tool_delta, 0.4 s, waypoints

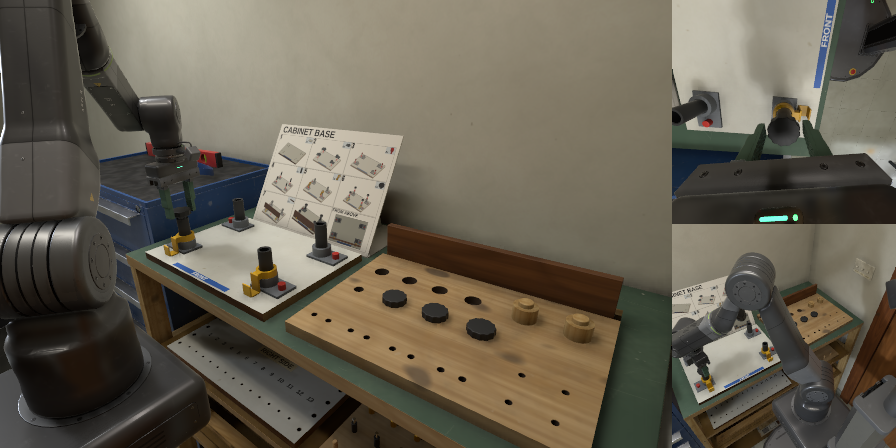R -383 323 924, 0 100 0, -51 0 -86, 52. Base. Camera 443, -1 37 93, 100 4 0

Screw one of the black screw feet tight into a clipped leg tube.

R501500499499499400500 B500500500
